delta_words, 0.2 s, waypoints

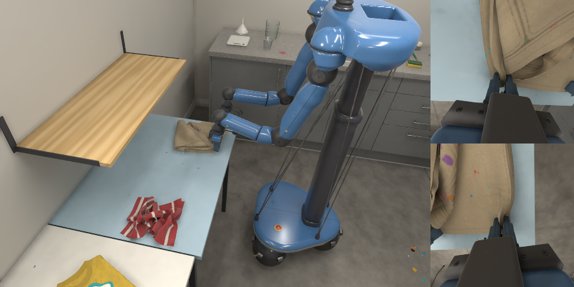R 72 1064 1478, -10 99 -10, 22 12 97, 10. L 34 1065 1295, -4 99 13, 22 -11 97, 15. Base. Camera 1851, 2 62 78, 100 -2 0

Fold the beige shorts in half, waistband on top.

R down 4 near 2 tipaway 0 close 4 L right 1 down 3 away 2 tipaway 0 close 7 B500500500
